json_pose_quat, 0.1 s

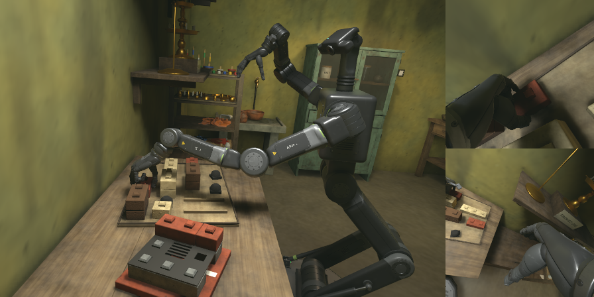R 406 -164 1240, 0 0 -100, 100 0 0, 96, tips 15 -12 123, 21 106 124, 4 106 125, -13 107 122, -28 104 102. L 706 317 838, 0 0 -100, -94 -33 0, 36, tips 15 -11 124, 15 -81 125, 6 -43 74, -10 -41 66, -21 -39 60. Base. Camera 228 1212 1324, 19 -93 -31, -97 -23 8
{"right": {"position": [0.406, -0.164, 1.240], "rotation": [0.000, -0.707, -0.707, 0.001], "gripper": 0.096, "thumb": [0.015, -0.012, 0.123], "index": [0.021, 0.106, 0.124], "middle": [0.004, 0.106, 0.125], "ring": [-0.013, 0.107, 0.122], "little": [-0.028, 0.104, 0.102]}, "left": {"position": [0.706, 0.317, 0.838], "rotation": [0.001, 0.816, -0.578, 0.001], "gripper": 0.036, "thumb": [0.015, -0.011, 0.124], "index": [0.015, -0.081, 0.125], "middle": [0.006, -0.043, 0.074], "ring": [-0.010, -0.041, 0.066], "little": [-0.021, -0.039, 0.060]}, "base": [0.000, 0.000, 0.000]}

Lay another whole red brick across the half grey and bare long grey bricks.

{"right": {"position": [0.406, -0.163, 1.240]}, "left": {"position": [0.706, 0.316, 0.837], "gripper": 0.018, "thumb": [0.016, -0.038, 0.119], "index": [0.017, -0.056, 0.120], "middle": [0.006, -0.043, 0.072], "ring": [-0.010, -0.041, 0.064], "little": [-0.021, -0.039, 0.058]}}
